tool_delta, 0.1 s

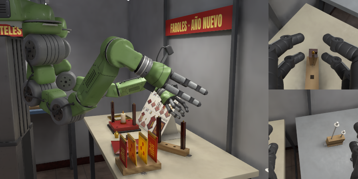R 166 139 754, 86 50 13, 15 -1 -99, 126, tips 18 -74 147, 18 74 147, -18 74 147, -18 -74 147. L 249 350 1302, 60 64 -48, -62 0 -78, 29, tips 18 23 147, 18 -22 146, -18 -23 146, -18 23 147. Base. Camera 576, 0 17 99, 100 2 0

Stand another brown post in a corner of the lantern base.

R500500500i500500500m500500500 L488500520500500500501t500500500i500500500m500500500r500501500
